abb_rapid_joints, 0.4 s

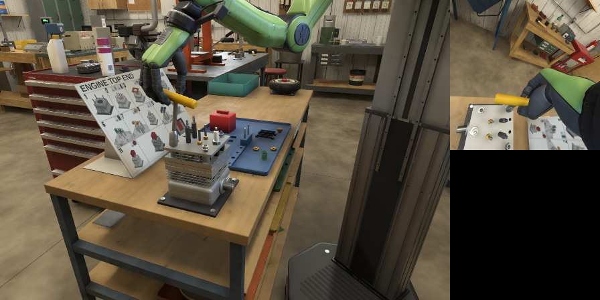R joints 36 0 78 -85 -8, 639 -164 1091, -13 -9 -99, 98 11 -14, 17, tips 16 31 124, 22 62 125, 4 64 126, -12 71 122. Torso joints 924. Base. Camera 867 413 1240, -49 -77 -42, -84 54 -1
MoveAbsJ [36.0,0.4,78.4,-85.4,-8.4], vmax, fine, tool0;
g_MoveTo 16.7;
Set_thumb [16.2,31.2,124.5];
Set_index [21.6,61.6,125.0];
Set_middle [3.9,64.3,125.8];
Set_ring [-12.3,70.8,121.6];
Set_torso [923.6];
Set_base [0.0,0.0,0.0];

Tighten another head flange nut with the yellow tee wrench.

MoveAbsJ [35.9,0.6,78.5,-85.5,-8.4], vmax, fine, tool0;
g_MoveTo 28.1;
Set_thumb [15.4,24.9,124.5];
Set_index [21.6,66.6,125.0];
Set_middle [3.9,69.3,124.8];
Set_ring [-12.3,75.8,121.6];
